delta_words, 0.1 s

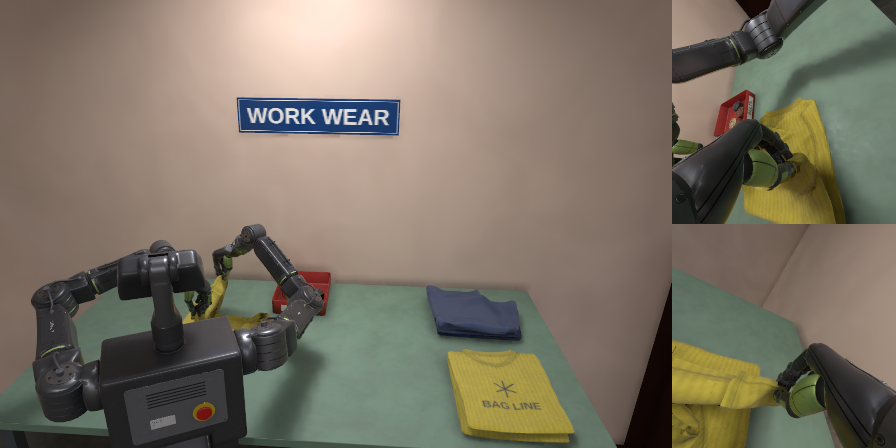R -397 809 1515, -16 99 3, -86 -16 48, 0, tips 15 36 124, 21 50 125, 6 49 125, -13 47 122, -28 49 109. L -427 816 1292, -18 98 1, -93 -16 -33, 0, tips 15 -41 125, 22 -57 125, 4 -55 125, -13 -51 121, -28 -53 110. Base. Camera 994, 0 37 93, 100 0 0

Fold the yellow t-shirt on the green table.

R left 4 down 1 away 1 tipaway 0t504530486i498482492m499491495r500500500l500500500 L left 4 down 1 away 1 tipaway 0 close 1t504469484i499515494m500508496r500501500l500500500 B498498499
